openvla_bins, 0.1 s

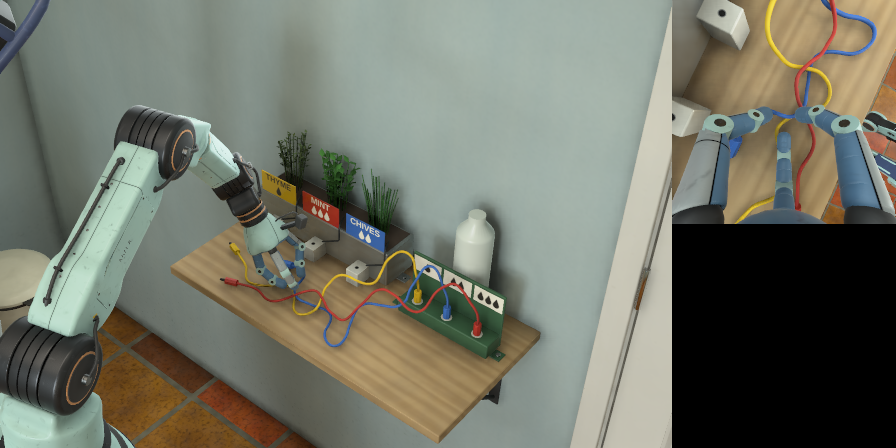R -91 111 1906, 45 81 37, -66 59 -47, 31, tips 0 -24 146, 20 12 146, -20 12 147. Base. Camera 1290, 0 -79 -62

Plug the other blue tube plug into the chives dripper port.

126 122 126 130 127 133 55 128 128 128 128 128 128 128 128 128 128 128 128
